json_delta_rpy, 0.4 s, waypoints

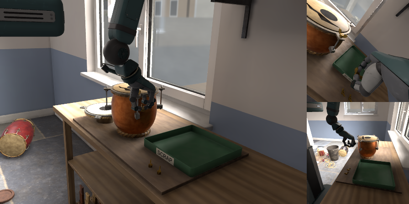R 423 36 978, -1 0 -100, 100 5 -1, 2, tips 18 34 106, 18 58 108, 6 44 63. Camera -34 -671 1274, 55 78 -30, 82 -57 4

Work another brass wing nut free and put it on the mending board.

{"arm": {"position": {"x": -0.6, "y": -3.9, "z": -118.5}, "rotation": {"roll": -0.4, "pitch": -0.1, "yaw": -0.1}, "grip": 0.00, "thumb": {"thumb_x": -0.2, "thumb_y": 5.3, "thumb_z": -2.2}, "index": {"index_x": 1.1, "index_y": -5.9, "index_z": -3.4}, "middle": {"middle_x": 0.0, "middle_y": 0.0, "middle_z": -0.1}}}
